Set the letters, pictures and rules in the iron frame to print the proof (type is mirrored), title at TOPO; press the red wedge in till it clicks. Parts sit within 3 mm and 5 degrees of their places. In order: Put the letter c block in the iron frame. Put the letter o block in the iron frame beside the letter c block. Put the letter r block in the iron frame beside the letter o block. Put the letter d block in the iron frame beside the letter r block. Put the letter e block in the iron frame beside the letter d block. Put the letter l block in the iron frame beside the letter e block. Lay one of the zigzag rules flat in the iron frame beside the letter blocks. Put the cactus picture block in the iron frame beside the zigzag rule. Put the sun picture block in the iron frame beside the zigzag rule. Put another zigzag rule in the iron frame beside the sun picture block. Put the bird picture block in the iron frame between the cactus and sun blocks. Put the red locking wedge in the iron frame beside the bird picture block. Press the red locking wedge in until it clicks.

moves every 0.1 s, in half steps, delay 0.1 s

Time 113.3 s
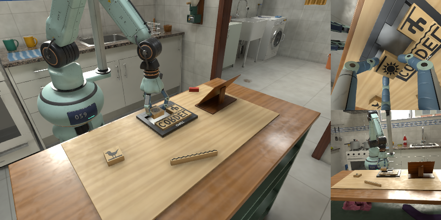C531 R486603424500600501565500424054t500474646i534519646m466520646e429477444

hold
R500502500
hold
hold
Rt500501500i492499499m508498499
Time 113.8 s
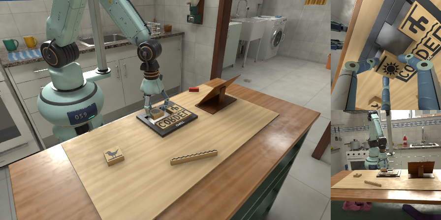C531 R486604424500600500565500424054t500474646i534519646m466520646e430478444

hold
hold
R500506500m507499499
R500514502500498500500
R500522502
R500524500
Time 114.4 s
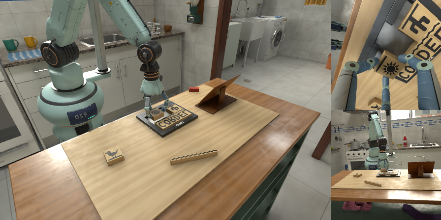C531 R486605425500600500565500424054t500474646i534520647m466520647e431478444

R500522498
R501518496
R499510494
R499502492
hold
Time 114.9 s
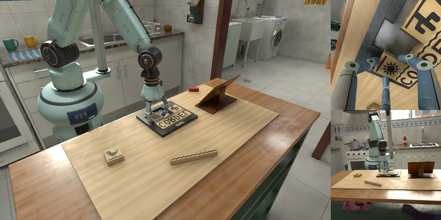C531 R486611424500600500566500425054t500474646i534520647m466520647e433481442

R500500498
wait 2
Ri496499499m504499499
Rt500501500i500501500m500501500
Rt500498500i502501500m498501500
Rt500495500i503503500m496503500
Rt500482500i509506500m491506500
Rt500483500i509506500m491505500
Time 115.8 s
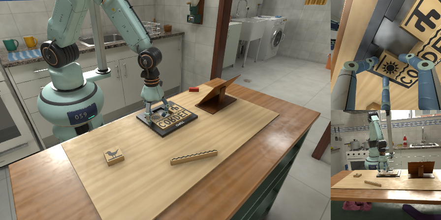C531 R486611423500600500566500425060t500470647i536521647m463521647e433481442

Ri505502500m496502500
Ri498499500m502499500
R500490500t500499500i496497500m504498500
R500470500
R500468500
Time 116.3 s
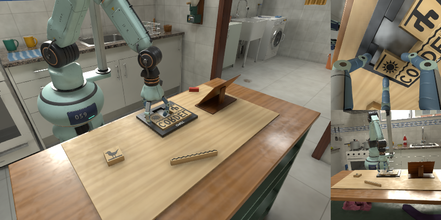C531 R486609423500600500566500425076t500455647i540523647m460523647e433481442

R500484500
hold
hold
hold
R509486485500502500500t500512500i489494500m510494500
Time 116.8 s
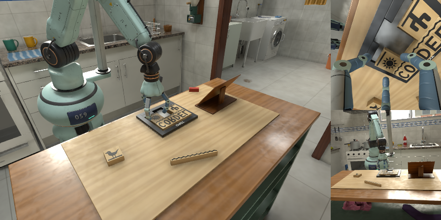C531 R486606423500600500566500425075t500455647i539523647m461523647e431479443

R521476465500506500500
R540482436500512500500t500502500i498499500m502499500
R557494413500518500500t500505499i493496498m507496498
R565502402500522500500t500502499i497499499m503499499
R565502398500526500500t500508498i492495498m508496498
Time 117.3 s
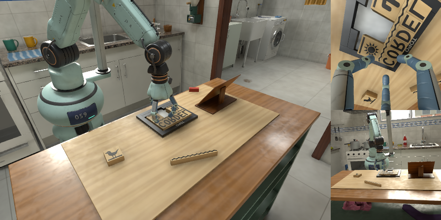C531 R496602407500600500557500418055t500464646i531518646m469518646e434483438

R563500400500528500500t500505499i495497499m505497499
R563500400498526498500t500501500i499499500m501499500
R565502400498524498500t500498501i503502501m498501501
R563502402498524500500
R557502411498520500500m498501501
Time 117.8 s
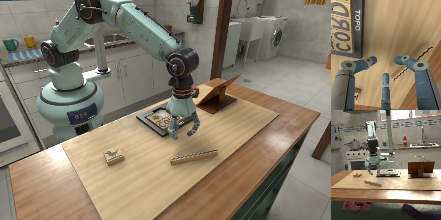C531 R514602380499600501535501406047t500468646i527516646m473516646e445504425

R548504425498514498500
R534510447497508495500
R522514467497504495500
R511508484496502497500
R505506495
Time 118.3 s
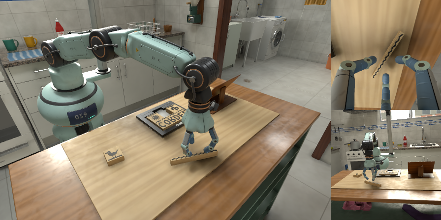C531 R523604364501600500526500403050t500467646i529517646m472517646e453532416

hold
hold
hold
R498512500t500504500i496498500m504498500
R496524499502500500500
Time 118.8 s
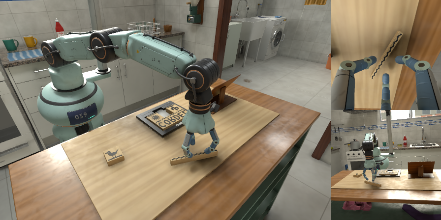C531 R524605364501600499526499403050t500467646i529517646m472517646e453533416

R498530500m504498500
R500528500t500504500i497498500m504497500
R500522500t500504500i497498500m504497500
R500512500i497498500m504497500
R500506500t500504500i497498500m504498500
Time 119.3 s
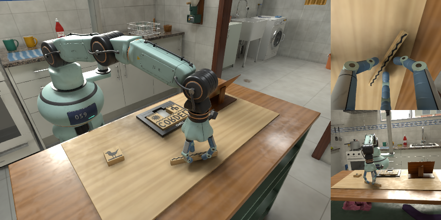C531 R523612364501600500526500403037t500474646i524514646m478513647e453536415

Rt500504500i497498500m504498500
Ri497498500m504498500
Rt500504500i497498500m504498500
Rt500504500i497498500m504498500
Ri497498500m504498500
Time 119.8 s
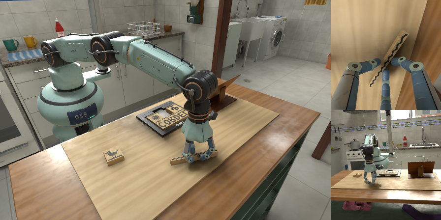C531 R523612364501600500526499403026t500479646i519511646m483510647e453536415

Rt500504500i501500500m504497500
Rt500504500m504497500
Rm505497500
Rt500501499i496498499m503498498
Rt500503498i493497498m505496496
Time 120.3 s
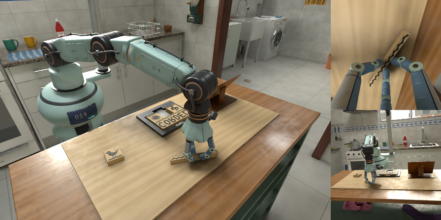C531 R523612364501600500526499403020t500483647i520511646m488508647e453536415

hold
R500496500t500505498i496497499m503497498
R500472500i499498500m501497500
R499450506500498500500i500498500
R488442530500494500500m501496499
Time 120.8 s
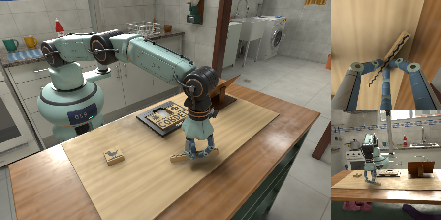C531 R523608364501600500526499403014t500483646i514509645m490507646e453535415

R476448557500490502500i500497499
R465468579500486502500
R460490596500482500500
R455498602502482500500i501498500m500495499
R455500604502480502500
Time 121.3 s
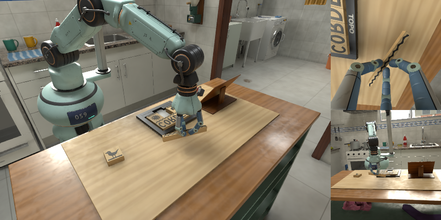C531 R515600384502600499538499407014t500483646i514508645m490507646e447506425

R455502602502480502500
R455502602502480502500
R457500602502480502500
R457500602502480502500
R457500600502482502500
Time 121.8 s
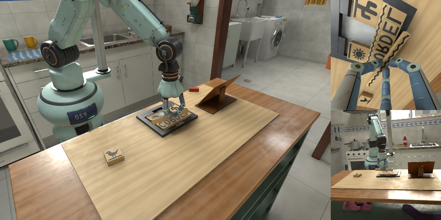C531 R503600412501600499555499416014t500483646i514508645m490506646e438487438

R458500596502484502500
R462502587502488500500
R471506572502490500500
R481514549
R489518528
